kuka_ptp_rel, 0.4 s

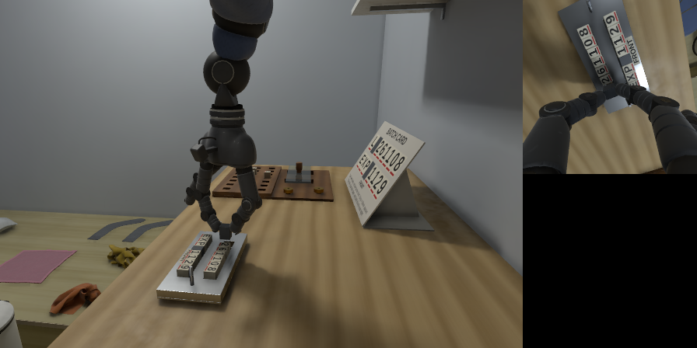R joints 93 113 -122 123 -65 -15 31, 252 -677 871, -1 3 -100, 41 91 2, 63, tips 0 -18 177, 15 17 179, -15 118 160. Torso joints 836. Base. Camera -299 -848 1122, 94 18 -27, 19 -98 -1

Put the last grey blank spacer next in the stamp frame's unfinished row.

PTP_REL {A1 -0.21, A2 -0.59, A3 -1.23, A4 -0.58, A5 1.49, A6 -0.34, A7 -0.32}
GRIP(48.3)
